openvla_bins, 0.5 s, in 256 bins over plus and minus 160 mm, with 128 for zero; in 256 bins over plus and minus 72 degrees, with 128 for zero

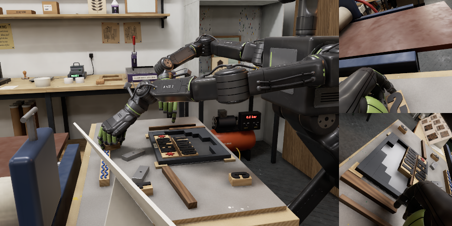R 10 17 1189, 2 97 26, 16 25 -95, 33, tips 15 13 124, 15 80 126, 6 43 74, -10 40 66, -21 39 59. L -198 106 997, -17 84 51, 82 -17 55, 28, tips 15 -17 124, 15 -78 125, 6 -44 69, -10 -40 61, -21 -40 55. Base. Camera 386, -2 -97 -26

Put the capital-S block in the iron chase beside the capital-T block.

128 128 128 128 128 128 90 128 128 128 128 128 128 128 128 128 128 128 128 128 128 128 139 93 122 129 130 129 35 128 128 128 128 128 128 128 128 124 128 127 126 127 127 125 128 128 128
